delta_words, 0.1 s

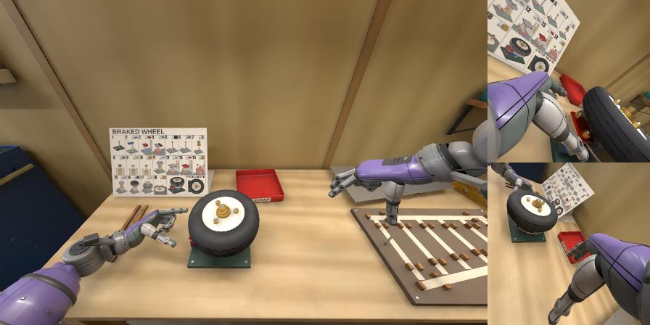R 266 288 251, 0 100 0, -71 0 71, 96, tips 15 -12 123, 23 106 124, 6 106 125, -10 40 66. L -201 445 306, 98 18 -1, -1 0 -100, 70, tips 15 11 123, 16 -104 124, 6 -43 76, -10 -40 66. Base. Head 0 34. Camera 1358, 0 56 83, 100 0 0

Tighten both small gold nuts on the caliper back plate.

Rt500500500i500500500m501500500r500500500 L away 1 tipaway 0 open 1t500500500i499501500m500500498r500500500 B500500500
